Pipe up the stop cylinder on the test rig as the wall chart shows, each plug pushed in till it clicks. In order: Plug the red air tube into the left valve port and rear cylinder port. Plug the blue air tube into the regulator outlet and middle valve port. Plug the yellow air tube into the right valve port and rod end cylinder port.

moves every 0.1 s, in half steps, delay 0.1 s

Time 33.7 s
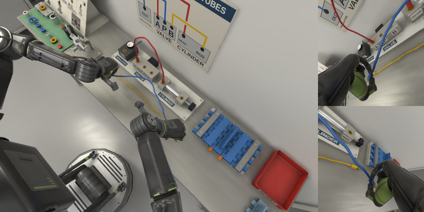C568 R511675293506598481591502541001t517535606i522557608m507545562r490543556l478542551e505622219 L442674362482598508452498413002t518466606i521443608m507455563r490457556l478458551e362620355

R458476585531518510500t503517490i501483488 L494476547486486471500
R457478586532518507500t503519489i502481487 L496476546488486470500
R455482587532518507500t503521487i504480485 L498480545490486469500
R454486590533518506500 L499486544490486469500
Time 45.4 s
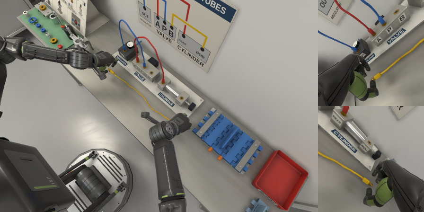C568 R520691300510599491566500575022t516521606i516573608m507544574r490541566l478539560e507626210 L436689377489599509435500424016t517475607i517431608m506456574r490460566l478461559e348631358

hold
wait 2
R497518499496498500500 L503518498498500501500
R497534499494498501500 L505538497496500500500
R500534500 L503538498
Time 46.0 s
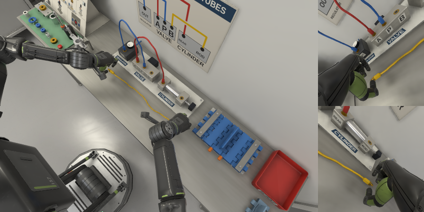C568 R519692300510599490566501575022t516521606i516573608m507544574r490541566l478539560e507626211 L436691377488599509435499424016t517475607i517431608m506456574r490460566l478461559e349631358

R500522500 L502524499
R499512498 L499514498
R498508497t501505501i501495500 L499508498t500495500i500505500
R499510498 L497510499
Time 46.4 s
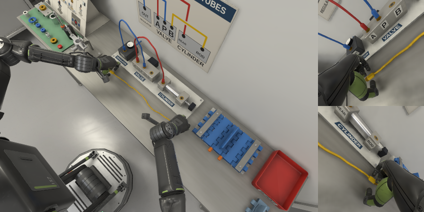C568 R520698301509599489565502576022t516521606i516573608m507544574r490541566l478539560e507629213 L437697376488599507435498424016t517475607i517431608m506456574r490460566l478461559e350635359

R499512498t501504500i501495500 L499512498i500505500
R499510498t500502499i500495500 L499508498t500498500i501505500
Ri500496501 L499502498i501505501
Rt500502500i500496501 Lt500499500i500504501
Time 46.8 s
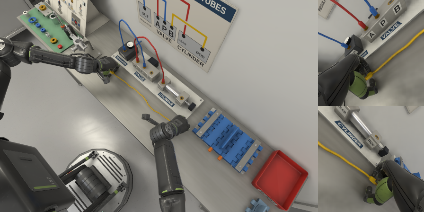C568 R520700301510599490566501576014t517526606i517566607m507544574r490541566l478539560e507630213 L437699377489599507435498424008t517470607i518438607m507456574r490460566l478461559e350636359

Rt500503500i500496501 Lt500497500i500504501
Rt500504500 Lt500496500i500505500
Ri500496501 Lt500497500i500501500
Rt500503500i500496501 Lt500499499i500502499
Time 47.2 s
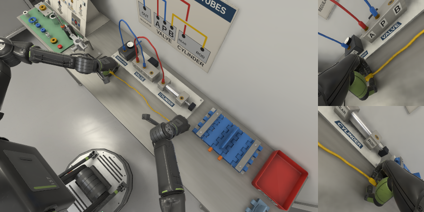C568 R520700301510599490566501576009t517529606i518563607m507544574r490541566l478539560e507630213 L437699377489599507435498424004t517468607i518441608m507456574r490460566l478461559e350636359

R495508496496500500500t500503500 L496502497502500503500t501497497i501504498m500500497r500500498l501499498
R495506496487500489500t500503500i500496501 L499502498511500515500t501495497i501506497r500500497e529486498
R495506496478498478500t500503500i500496501e491484546 L499502498520502523500m500500497l501499497
R496506497474498473500t501500499i500500501 L501502497526502529500t500494498i501506498m500500497r500500497
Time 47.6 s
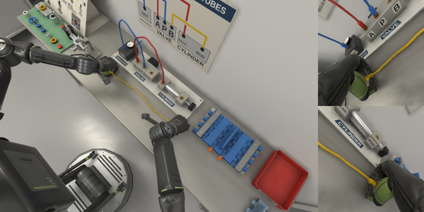C568 R520699301516598485566501576004t517532606i518560607m507544574r490541566l478539560e506628217 L437699377482598513435498424003t518467606i518442607m507456572r490459564l479461558e355633358

R496508497471500473500t501502498i500498499m500500498r500500498l501500498 L499502498527500531500m500500497r500500497l500500498
R498508497472500470500t501504497i501497498m500500497r500500497 L499502498527500531500m500500497l500500498
R498506497472500470500t501505498m500500497l501500497 L499502498525500532500m500500497r500500497l500500498
R498506497472500470500t501505498i501495499m500500497r500500497l501500497 L499504498525500532500
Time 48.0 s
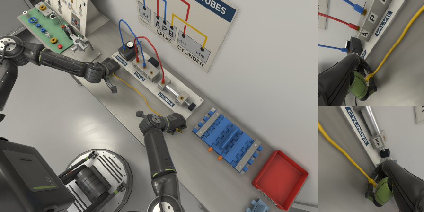C568 R520699300536587467565502576003t518534605i519559606m507544572r490541564l479539558e503625230 L436699377463588530435498424002t517467606i519442607m507456568r490460561l479460555e367631356

R498506497472500470500t500504499m500500497r500500497 L499504498527502531500m500500497r500499497l500499498
R498506497473500472500m500500497l500500498 L497504499527502531500
R498506497470500471500m500500497r500500497l500500498 L497504499527502531500m500500497r499499498l500499498
R500506496470500471500 L499504498527500531500e557500475
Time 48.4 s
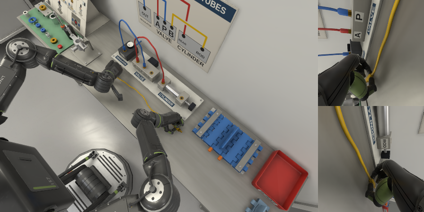C568 R520699300553570452565502576002t517534605i519559606m507544568r490540561l479539555e498625241 L436698378445570546434498425002t517466606i519443607m507456565r490459558l479459553e379632353

R500504496474500473500m500500497r500500497l500501498 L498502497525500527500
R500494496484500484500 L496492497514500517500m500499499r500499499l500499499
R500482496496500497500t501505498m500500497r499501498l500501498 L497480499502500503500
R500468496511500512500t501504498m500501498r499501498 L497466499489500488500t501496498i501504498
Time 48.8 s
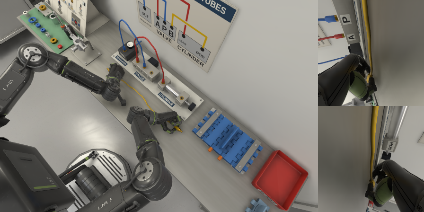C568 R521698299562554443566503575002t517534606i519558607m507544565r491540558l479540553e494626247 L435697378436555554434498424002t517466606i519443607m507456563r490458557l478459552e385632350

R498462497519500521500t500502499i500498499l500501499 L496462497482500480500t501498498i501503499r500499500
R498472497513500515500i500498500m500501501r500501500l500501500 L496472497487500485500i500502499m500500502r500500501l501501501
Rm500500502r500501501l500500501 Lt500499499r500500502l501501502
Rr500501502 Lm500501503
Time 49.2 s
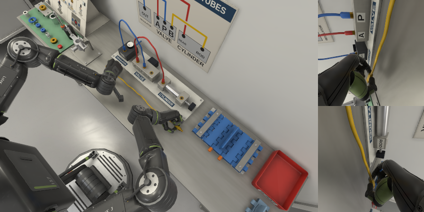C568 R521692299556565449565503576003t518534606i519559607m507545564r490542557l478541552e497622240 L435691377442566548434498425003t518466606i519442608m507455564r490458557l478459552e378627352

Rt500501499m500499502l501499502 Lr500500502
hold
R498496497
L496498497
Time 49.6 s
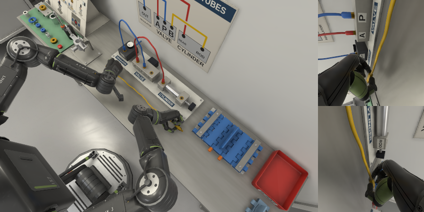C568 R521693300556565449565503576002t518534606i518559607m507544566r490542559l479540554e497622241 L436692378442566548434497425002t518466606i518442607m507456566r490458559l479459553e378628352

R498496497 L496498500
hold
hold
hold
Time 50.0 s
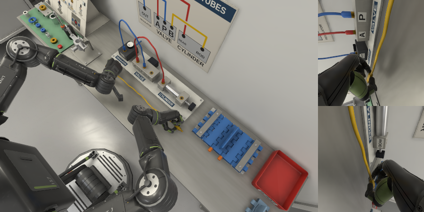C568 R521692299556565449565503576002t518534606i518559607m507544566r490542559l479540554e497621240 L435692378442566548434497425002t518466606i518442607m507456566r490458559l479459553e378628352

R502492499504502503500t500504498i501495497m500500501r500499501 L502492499498496497500t500496498i501505498m500500501l500501501
R503488501508504507500t500507497i501492496m500501500r500499500 L503486498495490491500t500493496i502508496
R507480501513508511500t501509496i502491495m500501498r500500498l500501499 L507480501489482485500t500491495i502510495m500499499r500500498l500500499
R509474500516510516500t500510495i502490495l500501498 L510474501487478480500t501490495i502510495m500499498
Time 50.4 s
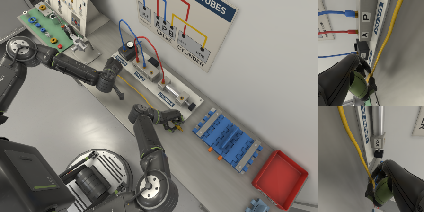C568 R521690300551570451568502574002t518534606i519558607m507544566r490542559l479540554e498621238 L436690378443571541440498420002t518466606i519443607m507456566r490458559l478460554e378627352

R511470503518512520500m500500497 L514470501486476478500m500500497r500499497
R509470504520512519500m500500498r500501498l500501498 L515468498486474478500m500500498l500499499
R507470505520512519500 L515470498486474476500m500500498l500499499
R507470505521512518500 L517470497488474475500e505494497
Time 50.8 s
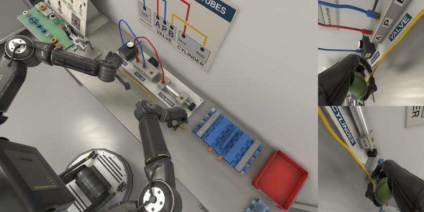C568 R523685301536583457574503568002t518534606i519558607m507545563r490543557l478542551e500619232 L440684377450584523456498410002t518466606i520443607m507455563r490457556l478459552e378627352

R507470508521512518500 L517470497490474474500e507490496
R505472509521512518500 L519470496492474473500
R505472509523512517500 L520470495492474473500
R503474510522512515500 L520472495492474473500
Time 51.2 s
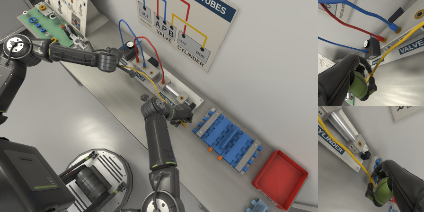C568 R524680304521593469579503561002t518534606i519558607m507545563r490543556l478542551e502618227 L445679376465593508474498403002t518466606i520443608m507455563r490457556l478458551e378625352

R501474511522512515500 L521474493494472473500
R500474512522512515500 L523476492496472472500
R500476512524512514500 L523476492498474471500
R500478512524512514500 L524476489499474473500
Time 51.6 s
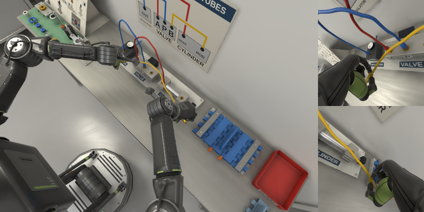C568 R524675307508598484584502554002t518534606i519558607m507545563r490543556l478542551e503619224 L451674374484599499494498400002t518466606i520443608m507455563r490457556l478458551e379625351

R499480514524512514500 L524478489500474472500
R497480515524512514500 L525480488502474471500
R495482516525512511500 L525482488502474471500
R494484515525512511500 L527484487503474473500
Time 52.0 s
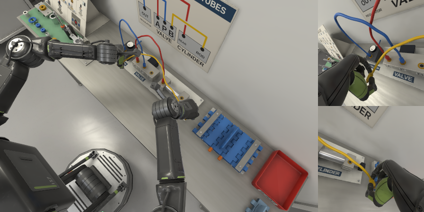C568 R524671311497600501589502546002t517534606i519558607m507545563r490543556l478542551e504620221 L458670372506600499514499401002t518466606i520443608m507455563r490457556l478458551e381625351

R495488516525512511500 L529488486505474472500e520498491
R494494517525512511500 L529494486508474473500
R492500518526512510500 L529500486508474473500
R492504518525512509500 L530504483509474475500
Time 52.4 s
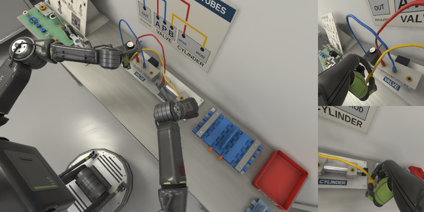C568 R522670316489597521592502538002t517534606i519558607m507545563r490543556l478542551e505623219 L465669370525597507533499405001t518466606i520443608m507455563r490457556l478458551e385626349

R490506519527512508500 L532504484510474474500
R489504522527512508500 L534506483513474474500
R489506522527512508500 L531506482514474476500
R488506520526512506500 L531506482514474476500
